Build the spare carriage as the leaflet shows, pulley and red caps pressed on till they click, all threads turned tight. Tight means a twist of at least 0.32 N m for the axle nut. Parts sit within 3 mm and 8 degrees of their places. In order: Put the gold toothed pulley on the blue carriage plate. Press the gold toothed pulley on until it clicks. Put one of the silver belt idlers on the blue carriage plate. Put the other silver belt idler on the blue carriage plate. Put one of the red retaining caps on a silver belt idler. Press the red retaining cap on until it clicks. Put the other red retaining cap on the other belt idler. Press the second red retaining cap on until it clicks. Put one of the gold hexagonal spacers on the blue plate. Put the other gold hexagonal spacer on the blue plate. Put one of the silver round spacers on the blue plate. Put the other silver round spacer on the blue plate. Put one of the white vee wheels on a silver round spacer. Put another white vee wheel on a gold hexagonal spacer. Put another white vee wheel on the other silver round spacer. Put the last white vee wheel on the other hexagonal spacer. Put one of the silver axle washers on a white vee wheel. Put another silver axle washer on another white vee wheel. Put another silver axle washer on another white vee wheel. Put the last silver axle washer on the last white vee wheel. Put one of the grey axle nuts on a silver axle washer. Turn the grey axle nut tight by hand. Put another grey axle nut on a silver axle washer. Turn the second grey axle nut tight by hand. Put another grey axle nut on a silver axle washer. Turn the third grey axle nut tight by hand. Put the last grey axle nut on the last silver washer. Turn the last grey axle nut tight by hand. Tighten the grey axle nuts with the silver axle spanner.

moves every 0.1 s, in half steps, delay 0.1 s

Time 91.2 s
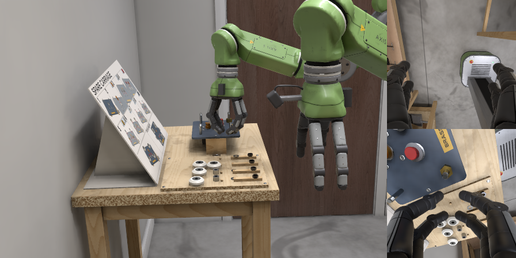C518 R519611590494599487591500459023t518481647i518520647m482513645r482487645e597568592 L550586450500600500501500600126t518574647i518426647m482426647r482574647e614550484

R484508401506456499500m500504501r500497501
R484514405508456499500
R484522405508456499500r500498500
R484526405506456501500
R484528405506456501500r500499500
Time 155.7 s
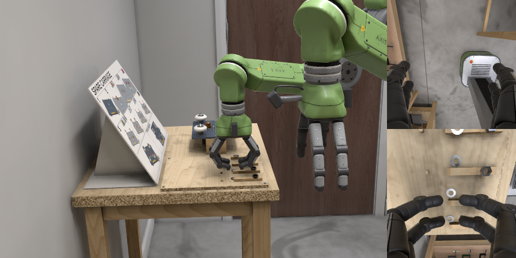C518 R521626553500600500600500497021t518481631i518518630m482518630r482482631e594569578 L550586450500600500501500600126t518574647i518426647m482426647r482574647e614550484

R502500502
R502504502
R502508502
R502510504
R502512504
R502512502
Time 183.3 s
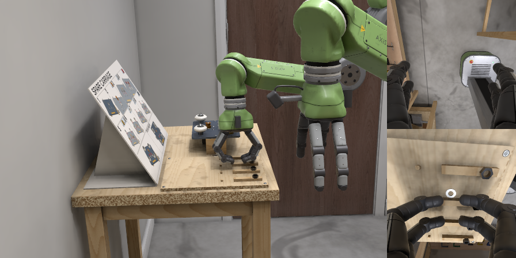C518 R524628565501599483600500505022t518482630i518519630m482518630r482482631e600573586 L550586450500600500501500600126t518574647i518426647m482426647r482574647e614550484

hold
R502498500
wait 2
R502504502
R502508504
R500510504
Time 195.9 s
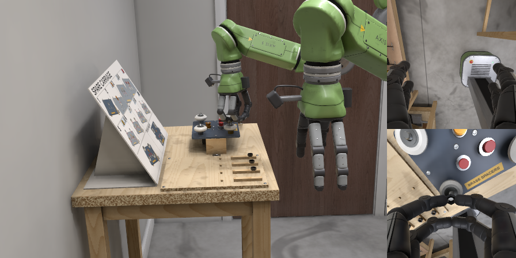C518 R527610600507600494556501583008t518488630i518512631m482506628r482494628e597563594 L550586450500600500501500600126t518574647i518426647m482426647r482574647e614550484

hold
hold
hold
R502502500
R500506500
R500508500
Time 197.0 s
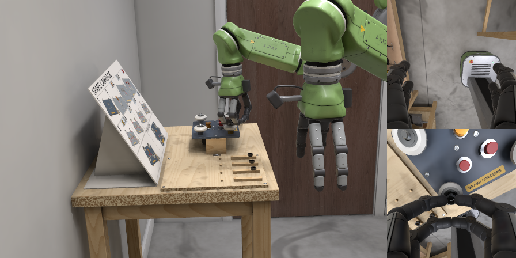C518 R526612600505600496554500584008t518488630i518512631m482506628r482494628e599565593 L550586450500600500501500600126t518574647i518426647m482426647r482574647e614550484

R493502493505572506500
R489500491502598502500
R485500493500610500500
R483500496498612500500
R484498500498612500500
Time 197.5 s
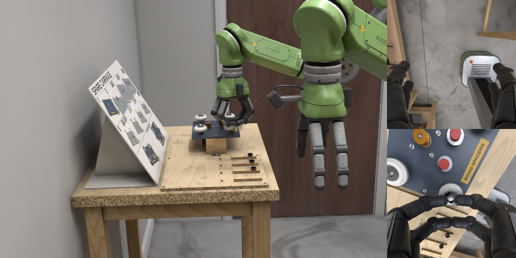C518 R524612599500600500592500539008t518488630i518512631m482506628r482494628e598569592 L550586450500600500501500600126t518574647i518426647m482426647r482574647e614550484

R484498504500612500500
R485500508500612500500i499491495m500497498
R487500511500612500500i499491495
R489500513498612500500r500503499
R492500517500612500500i499491496
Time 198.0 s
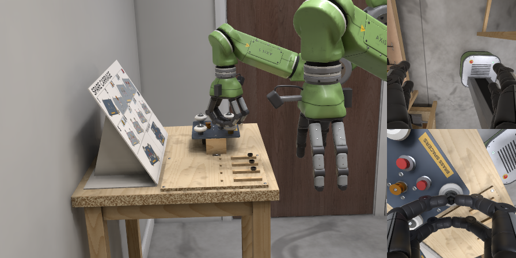C518 R519612599500600500575500433008t518488630i518512630m482506628r482494628e593571593 L550586450500600500501500600126t518574647i518426647m482426647r482574647e614550484

R496500519500612500500
R500498518500612500500
R504500518500614500500
R506500517500612500500
R510500517500612500500
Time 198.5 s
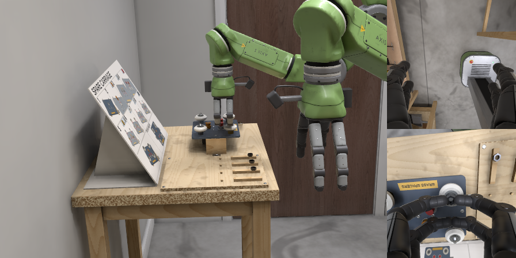C518 R518612604500600500481500402008t518488630i518512631m482506628r482494628e591572594 L550586450500600500501500600126t518574647i518426647m482426647r482574647e614550484

R514500515500612500500
R517500512500612500500
R519500508500612500500
R519500506500612500500
R520500502500614500500
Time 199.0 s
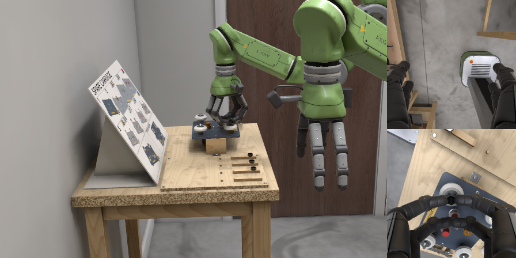C518 R521612607500600500406500465008t518488630i518512631m482506628r482494628e593574595 L550586450500600500501500600126t518574647i518426647m482426647r482574647e614550484

R520500498500612500500
R519500494500612500500
R517500490500612500500
R513500489500604500500
R509500493500566500500t500505498i499491495
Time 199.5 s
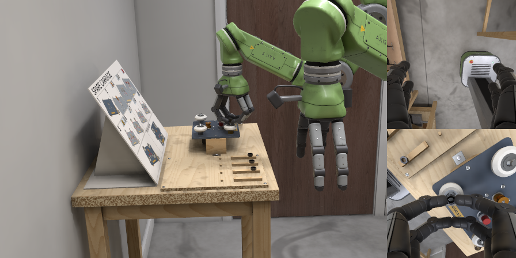C518 R525612607500600500416500554008t518488630i518512631m482506628r482494628e597577595 L550586450500600500501500600126t518574647i518426647m482426647r482574647e614550484

hold
R502498500500504500500
Ri499491496
Ri499492496
Ri499492496
R502500500i499492496
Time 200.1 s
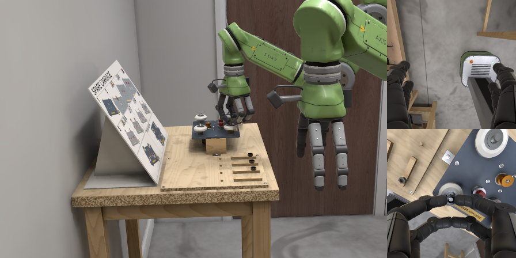C518 R526612606500600500444500583008t518488630i518512631m482506628r482494628e597578595 L550586450500600500501500600126t518574647i518426647m482426647r482574647e614550484

R502500500500498500500t500502499i499496498m500499499r500501499
R500498500500494500500t500499500i500499500m500499500r500501500
R498498504500468500500i500501500m500501500r500499500
R493500509500424500500t500498500i500501500m500502500r500498500
R489500509500392500500t500498500i500502500m500502500r500497500
R485498508500382500500t500497500i500503500m500503500r500497500
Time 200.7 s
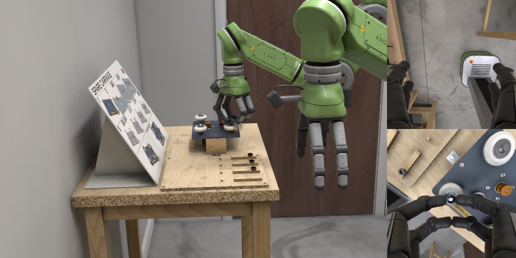C518 R526612606500600500430500572011t518486631i518513631m482507629r482493629e596577595 L550586450500600500501500600126t518574647i518426647m482426647r482574647e614550484

R484498504500380500500t500496500i500504499m500507501r500493501
R484498502500380500500t500498499i500503499m500507501
R486498497500380502500t500500499i500501500m500506502r500494502
R485498491500380502500t500501500m500503501
R489498489500380500500
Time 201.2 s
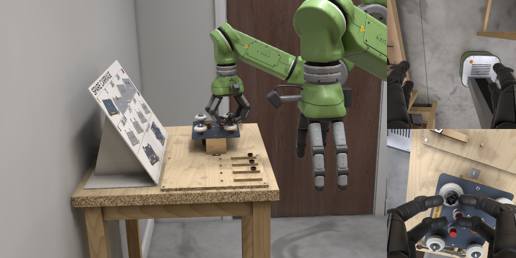C518 R521612607500600500404500472020t518482630i518517630m482514629r482486629e593574596 L550586450500600500501500600126t518574647i518426647m482426647r482574647e614550484

R491498487500380500500
R492498485500380502500
R496498482500380502500
R502498482500380500500
R506498481500380500500
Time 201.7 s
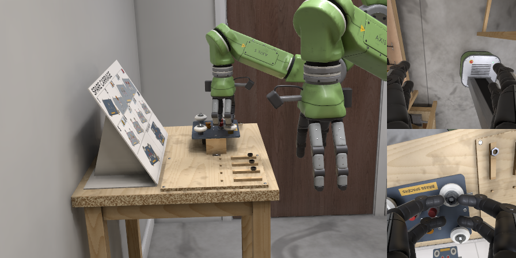C518 R518612603500600500491500400018t518483631i518517631m482516630r482484630e591572594 L550586450500600500501500600126t518574647i518426647m482426647r482574647e614550484

R508500483500380500500
R512498485500380502500
R515498488500380502500
R519500492500380500500
R519500494500382500500
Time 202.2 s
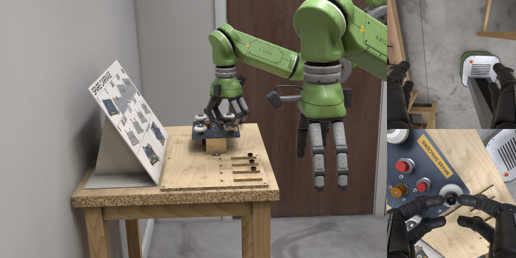C518 R520612599499600500585500447018t518483631i518517631m482516630r482484630e594570593 L550586450500600500501500600126t518574647i518426647m482426647r482574647e614550484

R520498498500380500500
R520498502500380500500
R519500508500380500500
R517500512500380500500
R513498513500382500500
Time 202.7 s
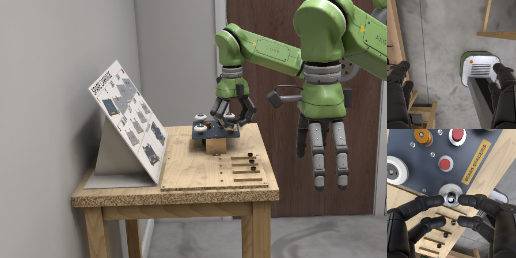C518 R525612599500600500586500552018t518483631i518517631m482516630r482484630e600568592 L550586450500600500501500600126t518574647i518426647m482426647r482574647e614550484

R511498511500406500500
R505498508500452500500
R502500502
hold
hold
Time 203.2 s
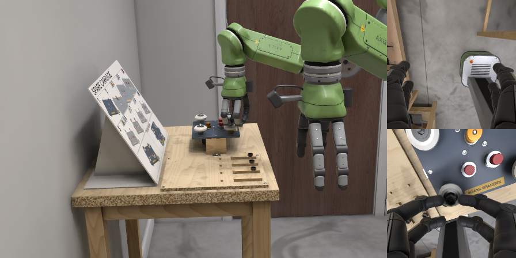C518 R527612601500600500537500593018t518483631i518517631m482516630r482484630e601565593 L550586450500600500501500600126t518574647i518426647m482426647r482574647e614550484

hold
R502498500500502502500t500504500i500497500m500498500r500503500
R502498500500510502500t500506500i500495500m500495500r500505500
R500500496500538500500i500495500
R495500492500570500500t500501500i500495500m500495500r500505500
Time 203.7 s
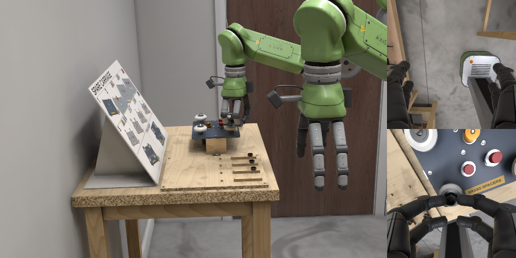C518 R526612601500600500543500590012t518487631i518514631m482514630r482487631e602566593 L550586450500600500501500600126t518574647i518426647m482426647r482574647e614550484

R493500489500594500500t500502498i500495497m500497498r500504498
R489500491500606500500t500508494i500487491m500489493r500512492
R487500493500610500500t500513490i500480485m500483487r500518486
R485498495498612500500t500512492i500481487m500486490r500514490
R484496500500614500500t500513493i500481489m500487493r500512493
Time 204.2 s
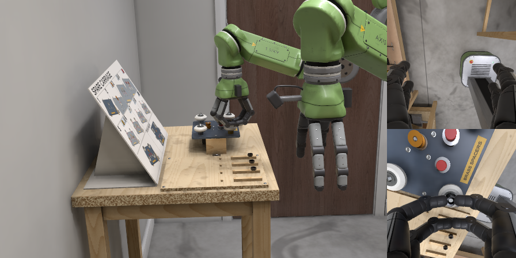C518 R523613599500600500597500523007t518488629i518511629m482506626r482495626e599568592 L550586450500600500501500600126t518574647i518426647m482426647r482574647e614550484

R484496504500614500500t500512494i500483490m500488494r500511494
R484496506500614500500t500511494i500484491m500490495r500510495
R487498509500614500500t500509495i500485492m500491496r500509496
R489498513500614500500t500508495i500487493m500493496r500507496
R493498515500612500500t501507496i500488494m500495497r500505497
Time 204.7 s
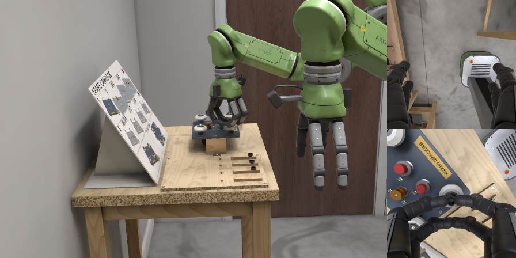C518 R519613600500600500576500435007t518489630i518512630m482506627r482495627e594570593 L550586450500600500501500600126t518574647i518426647m482426647r482574647e614550484

R496498517500612500500t501506497i500489495m500496498r500504498
R498498518500614500500t500505497i500491495m500497498r500503498
R504500518500614500500i500491495m500498498r500502499
R506500517500612500500t500505498m500498499
R510498517500612500500t500505498i500492496
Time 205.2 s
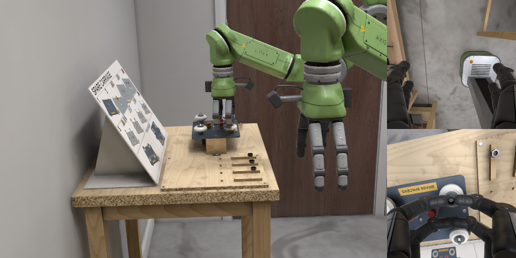C518 R518613604500600500473500404008t518488630i518512630m482507628r482494627e591572594 L550586450500600500501500600126t518574647i518426647m482426647r482574647e614550484

R514498515500614500500
R515500512500614500500t500505497
R517500508500612500500
R519500506500612500500
R518500502500612500500
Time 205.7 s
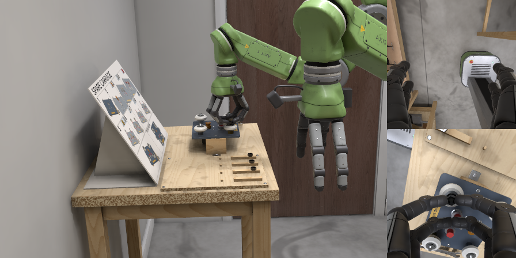C518 R521612607499600500403499475008t518488631i518512631m482507628r482494628e593574595 L550586450500600500501500600126t518574647i518426647m482426647r482574647e614550484

R518500498500612498500
R517500494498614500500
R517500492500614500500
R515498490500604500500
R509498493500566500500
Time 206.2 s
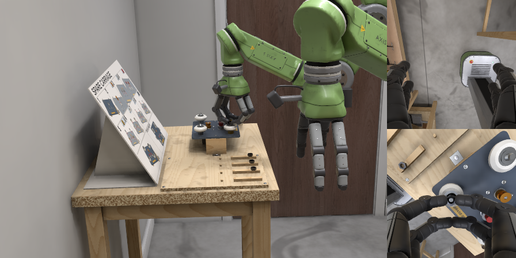C518 R525613607500600500422500562008t518488630i518512631m482507628r482494628e597577595 L550586450500600500501500600126t518574647i518426647m482426647r482574647e614550484

R504500498500526500500
hold
hold
R502500502498496500500t500504498i500493497r500502499
R500498502500484500500t500501500i500497499m500499500r500501500
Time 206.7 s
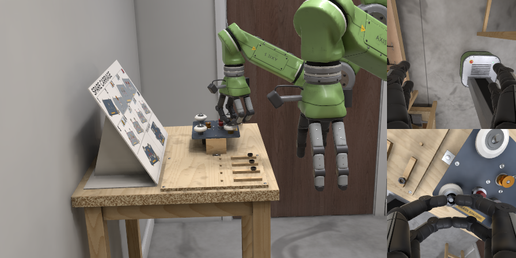C518 R526613606500600500443500582008t518488630i518512631m482507628r482494628e597578594 L550586450500600500501500600126t518574647i518426647m482426647r482574647e614550484

R497498506500446500500t500499500i500501500m500501500r500499500
R491500511500404500500t500499500r500499500
R487500511500384500500t500498500i500502500m500502500r500498500
R484498506500380500500t500498500i500503500m500503500r500497500
R484498502500378500500t500496500i500505500m500504500r500496500
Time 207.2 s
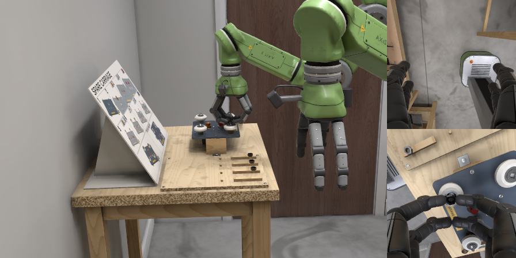C518 R524613607500600500407500537012t518486631i518513631m482508628r482493628e596576595 L550586450500600500501500600126t518574647i518426647m482426647r482574647e614550484

R484498498500378502500t500496499
R483498494500380502500t500499500i500501500m500504501r500495501
R485498490500380502500m500504501r500495501
R489498487500380500500m500504502r500495502
R493498487500380500500t500501500
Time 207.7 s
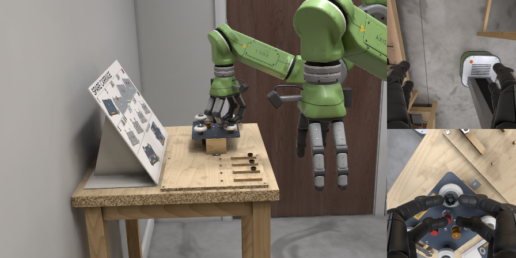C518 R519613606500600500433500425019t518483631i518517631m482514629r482486629e592573595 L550586450500600500501500600126t518574647i518426647m482426647r482574647e614550484

R496498484500380502500m500502501
R500498482500378502500
R504498481500378502500
R508498481500380500500
R510498485500380500500
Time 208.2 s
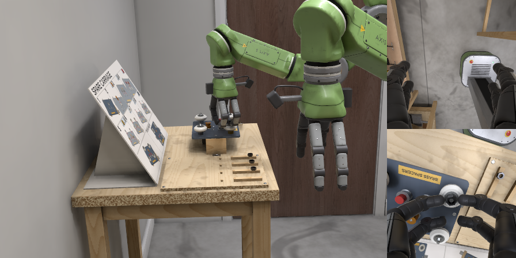C518 R518613601500600500537500407018t518483631i518517631m482516630r482484630e592571594 L550586450500600500501500600126t518574647i518426647m482426647r482574647e614550484

R513498487500380500500
R517500490500380502500
R519500494500380502500
R522500498500378500500
R520498500500380500500
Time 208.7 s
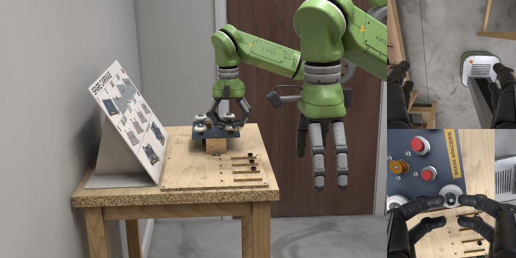C518 R522613599500600500600500491018t518483631i518517631m482516630r482484630e596569592 L550586450500600500501500600126t518574647i518426647m482426647r482574647e614550484

R519498504500380500500
R517498510500380500500
R516500514500380500500
R514500515500388500500
R509500509500428500500
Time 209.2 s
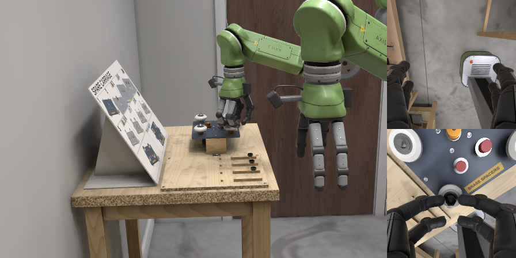C518 R526613600500600500562500578018t518483631i518517631m482516630r482484630e601566593 L550586450500600500501500600126t518574647i518426647m482426647r482574647e614550484

R504498504500472502500
hold
R502500500500500500500
R502500500
hold
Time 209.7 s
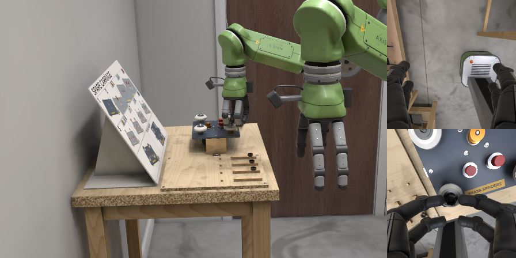C518 R527613602500600500534500594018t518483631i518517631m482516630r482484630e602565593 L550586450500600500501500600126t518574647i518426647m482426647r482574647e614550484

Rt500503500i500497500m500498500r500502500
R502498500500502500500t500506500i500495500m500495500r500504500
R500498500500510500500i500495500
R498498496500538500500t500499499i500495500m500495500r500504500
R497500492500570500500t500502497i500495497m500497498r500503498
R493500489500594500500t500508494i500487492m500489493r500511493
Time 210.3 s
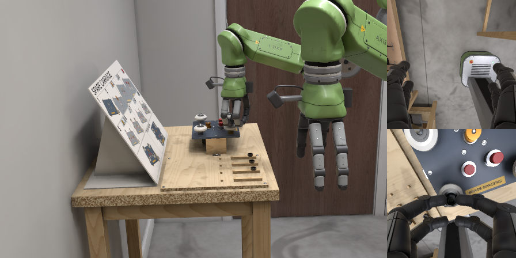C518 R526613601500600500545500589011t518486632i518513631m482512630r482488630e601565593 L550586450500600500501500600126t518574647i518426647m482426647r482574647e614550484

R489500489500608500500t500514491i500481486m500483488r500517488
R485498491500614500500t500514491i500480486m500484489r500516489
R483496496500614500500t500512494i500483491m500490495r500510495
R484496500500612500500t500511495i500484492r500510496
R484496504500614502500t500510495m500491495r500509496
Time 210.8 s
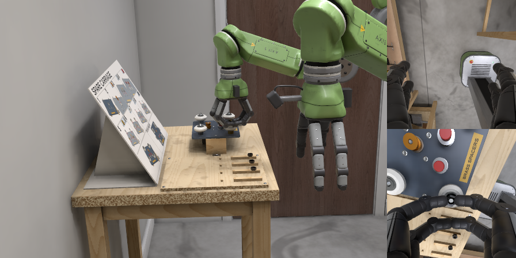C518 R524613599500600500597500525007t518488629i518511629m482505626r482494626e598568592 L550586450500600500501500600126t518574647i518426647m482426647r482574647e614550484

R486498505500614500500t500509495i500485491m500492496r500508496
R487498509500614500500t500505497i500490495m500497499r500502499
R489498513500614500500t500504498i500493496m500499500r500500501
R491498515500614500500
R496498517500614500500m500499499r500501500
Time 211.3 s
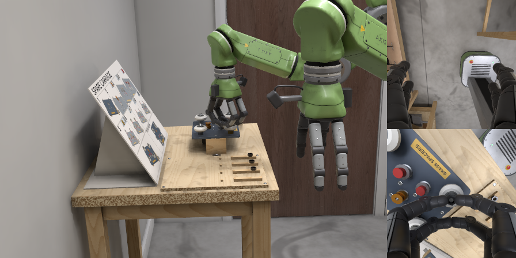C518 R519613600500600500563500422008t518488630i518512631m482506628r482494627e593570593 L550586450500600500501500600126t518574647i518426647m482426647r482574647e614550484

R500500518500614500500i500492496
R502500518500614500500
R506498517500614500500
R510498517500614500500i500491495r500502498
R512498515500614500500m500498498
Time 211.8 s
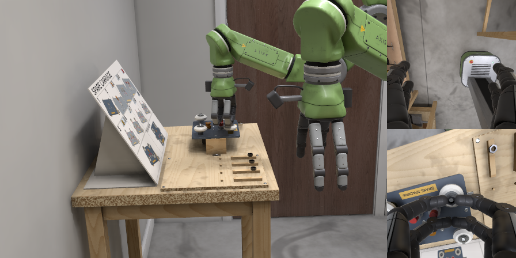C518 R518613605500600500464500407009t518488631i518512630m482506628r482493628e592572595 L550586450500600500501500600126t518574647i518426647m482426647r482574647e614550484

R515498512500614500500
R517498508500612500500t500505497m500497499r500502499
R519498506500612500500t500506497i500490495m500497499r500503499
R520498502500614500500
R520498498500614500500
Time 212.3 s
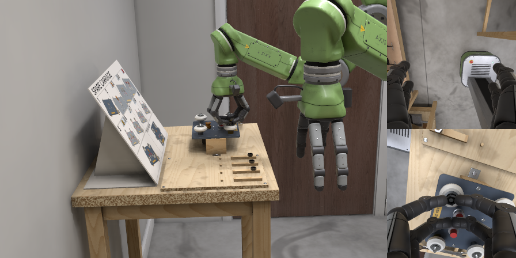C518 R521613607500600500404500473009t518488631i518512630m482506628r482493627e594575595 L550586450500600500501500600126t518574647i518426647m482426647r482574647e614550484

R517498494498614500500
R517498492498614500500t501505497i500491495m500498499r500501499
R515498490500606500500
R509498493500568500500
Rm500499499
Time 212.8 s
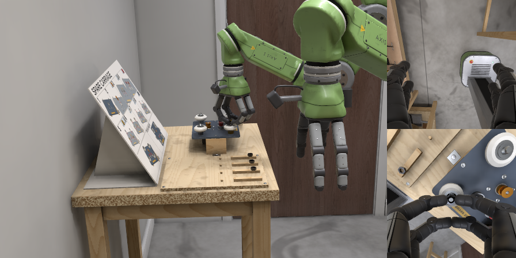C518 R526613606500600500435500576009t519488631i518512631m482506628r482493628e597577595 L550586450500600500501500600126t518574647i518426647m482426647r482574647e614550484

R502498500500504500500t500504497i500493496r500501500
Rt499503498i500495497m500502501r500499501
Rt499502498i500496498r500498501
hold
Rt500503498i500495497
Rt500504498m500499500r500501500
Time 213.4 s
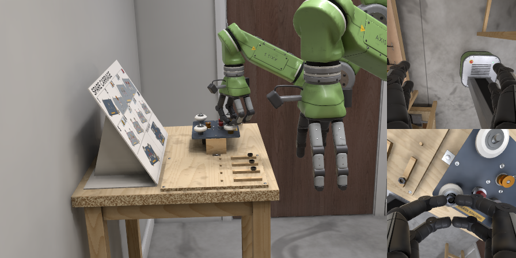C518 R526613606500600500444500583009t518487631i518512631m482508629r482492628e597578594 L550586450500600500501500600126t518574647i518426647m482426647r482574647e614550484

Ri500494497m500499499
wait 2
R502498500500496500500t500502499i500497499
R502498502500484500500t501500500i500499500m500500501
R497498506500446500500t500499500i500501500m500501501r500499500
R491498509500404500500t500498500i500502500m500502501r500498500
R487500507500384500500t500497500i500502500m500503500r500497500
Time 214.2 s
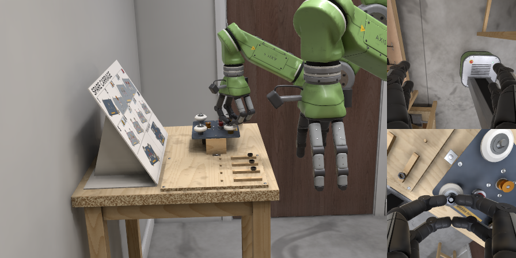C518 R526613606500600500430500571011t519486631i518513631m482508629r482492629e597577595 L550586450500600500501500600126t518574647i518426647m482426647r482574647e614550484

R484500506500380500500t500497500i500503500m500504500r500496500
R484498502500378500500t500497500i500503499m500504500r500496500
R484498498500378500500m500504500r500496500
R485498493500378502500t500500499i500501500m500504501r500496501
R487498491500378502500m500504501
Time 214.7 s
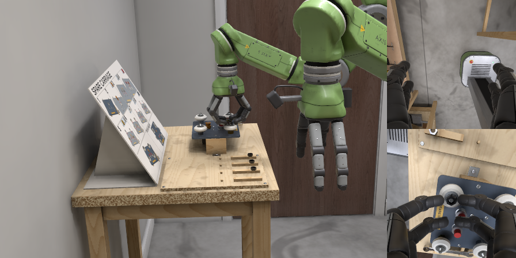C518 R521613607500600500404500471019t518482631i518517630m482512629r482487629e593574595 L550586450500600500501500600126t518574647i518426647m482426647r482574647e614550484

R489498489500378500500t500501500r500498502
R492498485500380500500i500499500m500502501r500498501
R494498483500380500500r500499501
R500498482500378502500
R504498481500380500500
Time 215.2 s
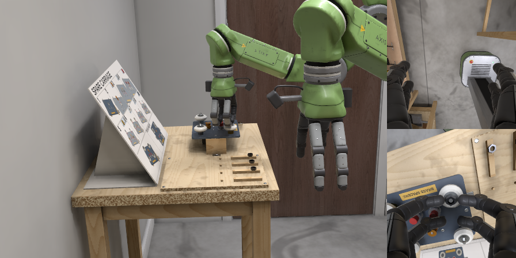C518 R518613604500600500472500404018t518483631i518517631m482516630r482484630e591571594 L550586450500600500501500600126t518574647i518426647m482426647r482574647e614550484

R508498483500380500500
R510500485500380500500
R515500486500380500500
R517498490500380502500
R519498494500378500500
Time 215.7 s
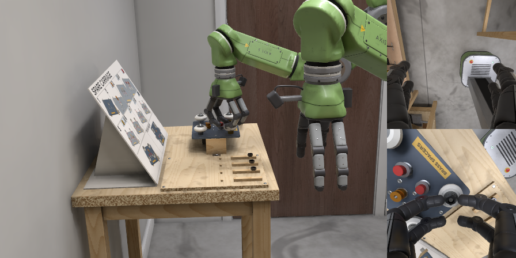C518 R520613599500600500580500441018t518483631i518517631m482516630r482483631e594569593 L550586450500600500501500600126t518574647i518426647m482426647r482574647e614550484

R520498498500378500500
R520500500500378500500
R521500504500380500500
R519498510500380500500
R516498514500378500500
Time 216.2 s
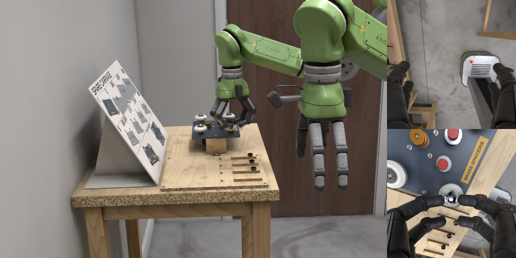C518 R524613599500600500589500546018t518483631i518517631m482516630r482483631e600567592 L550586450500600500501500600126t518574647i518426647m482426647r482574647e614550484

R512500515500388500500
R507500509500428500500
R504498504500472500500
hold
hold
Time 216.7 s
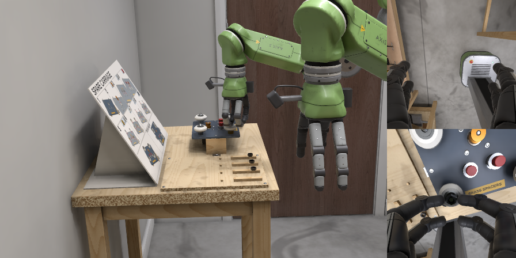C518 R527613601500600500533500594018t518483631i518517631m482516630r482483631e602564593 L550586450500600500501500600126t518574647i518426647m482426647r482574647e614550484

R500500500500504500500t500503500i500497500m500498500r500503500
R500500500500510500500t500505500i500495500m500495500r500505500
R499498494500538500500t500505500i500495500r500505500
R497498490500570500500t500504500i500495500m500495500r500505500
R493498489500594500500t500502498i500495497m500497498r500504498
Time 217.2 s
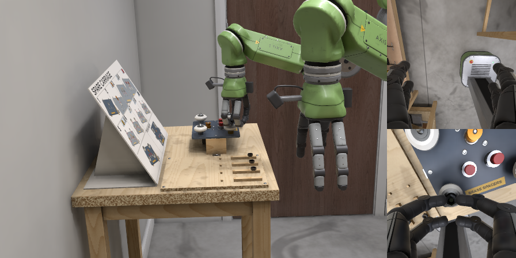C518 R526613601500600500543500590011t518487631i518514631m482513630r482487631e602565593 L550586450500600500501500600126t518574647i518426647m482426647r482574647e614550484

R489498489500608500500t500507494i500487492m500490493r500511493
R487500491500614500500t500511491i500481487m500484489r500516489
R485498495500614500500i500483489m500488493r500512492
R484496500500614502500t500511494i500483490m500489495r500510494
R484496502500614502500t500509496i500486493m500492497r500508497
